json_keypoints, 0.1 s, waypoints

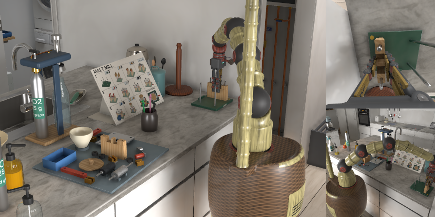R 548 -590 78, 0 0 -100, -4 100 0, 21. Base. Camera -794 1714 990, 56 -75 -36, -80 -60 0
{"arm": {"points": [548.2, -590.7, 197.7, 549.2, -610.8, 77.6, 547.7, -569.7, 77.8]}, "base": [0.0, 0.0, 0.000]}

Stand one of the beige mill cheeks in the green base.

{"arm": {"points": [548.6, -566.2, 197.7, 549.3, -581.9, 77.6, 548.2, -549.0, 77.8]}, "base": [0.0, -0.2, -0.001]}
